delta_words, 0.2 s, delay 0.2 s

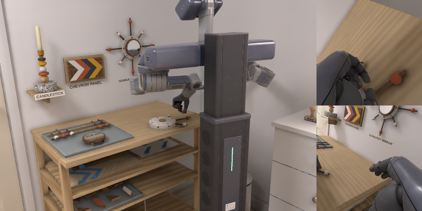R 345 398 1875, -52 80 -28, -84 -42 35, 96, tips 15 -12 123, 21 106 124, 4 106 125, -13 107 122, -28 104 102. L 117 535 1689, -13 99 -6, 44 0 -90, 2, tips 17 -34 107, 18 -60 108, 6 -43 74, -10 -40 66, -22 -39 60. Base. Camera 580, -1 27 96, 100 3 0

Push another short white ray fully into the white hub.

R right 0 L left 1 down 5 tipaway 0 open 1t500500500i500500500m500500500r500500499l501500499
